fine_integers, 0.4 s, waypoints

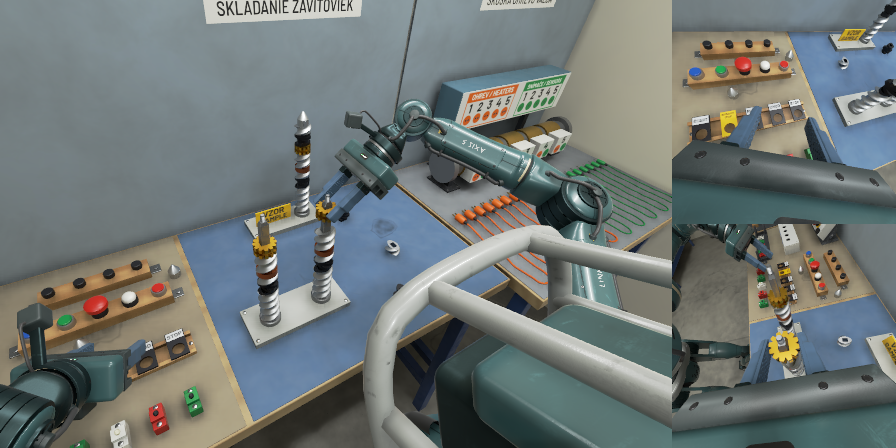R 498 -79 261, -3 76 -64, 100 4 0, 38. L 452 296 143, 70 -29 -66, -37 -93 1, 62. Base. Camera 61 175 651, 65 -41 -64, -48 -87 7
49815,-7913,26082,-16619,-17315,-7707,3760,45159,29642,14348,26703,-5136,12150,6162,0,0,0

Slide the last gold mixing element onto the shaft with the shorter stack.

49743,-7953,22455,-16621,-17309,-7714,30,45181,29665,14395,26706,-5138,12154,6162,-1,-5,1
